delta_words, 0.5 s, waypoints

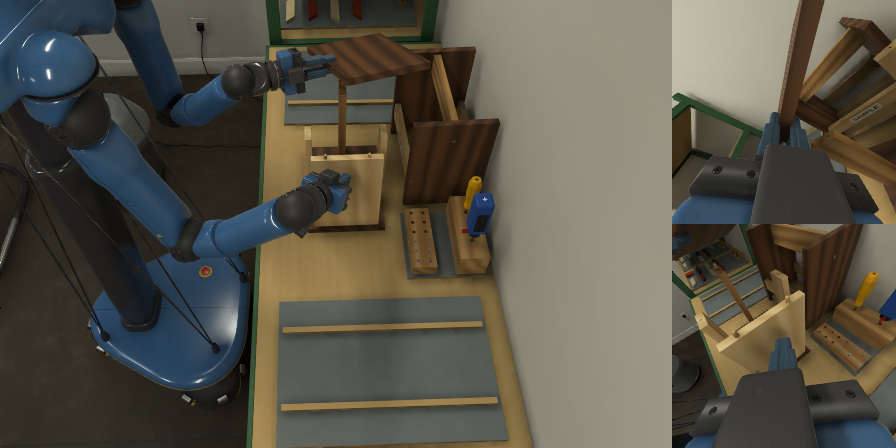R 20 1014 865, 42 50 76, 87 0 -49, 0. L -11 923 1151, 94 3 33, 10 93 -36, 16. Base. Camera 1278, 0 80 59, 100 0 0

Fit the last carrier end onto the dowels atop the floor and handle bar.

R left 1 open 1 L left 46 down 37 near 84 tipaway 20 cw 15 tipleft 1 close 16 B500500500
